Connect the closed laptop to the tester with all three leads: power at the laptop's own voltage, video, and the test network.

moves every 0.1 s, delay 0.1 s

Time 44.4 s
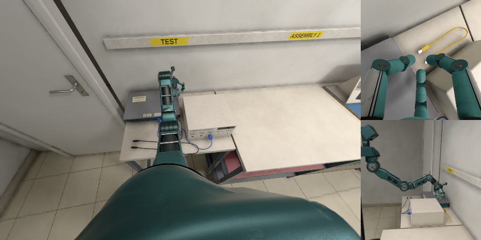C555 R498640405548583528561492421024t500480653i518510652m483510653e488614311 E483555

R501495492492508501500
R500498497497503501500
hold
hold
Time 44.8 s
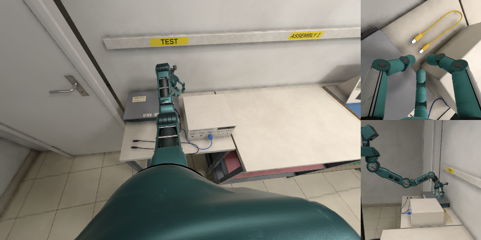C555 R498638401549586514553484416024t500480653i518510652m483510653e487606316 E483555

R509507505501499502500
R518515509502498504500
R522518510503498505500
R521517511503498505500
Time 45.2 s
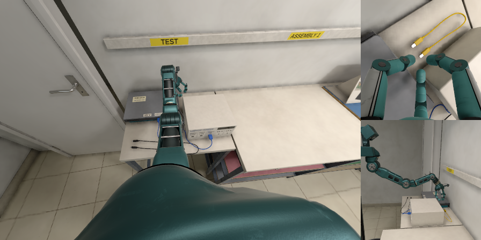C555 R504643405544588517555489417024t500480653i518510652m483510653e491606316 E483555

R520517511503497505500
R519517510503497505500
R519518509503498504500
R518517509503498504500
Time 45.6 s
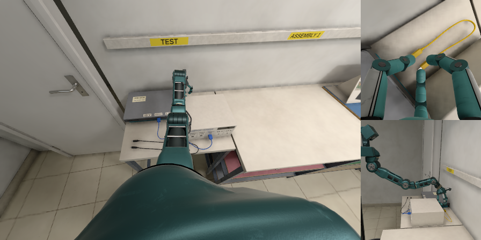C555 R512651409538590522558496419024t500480653i518510652m483510653e498606316 E483555

R513517507502498503500
R508516504501499502500
R504516502
R501514501
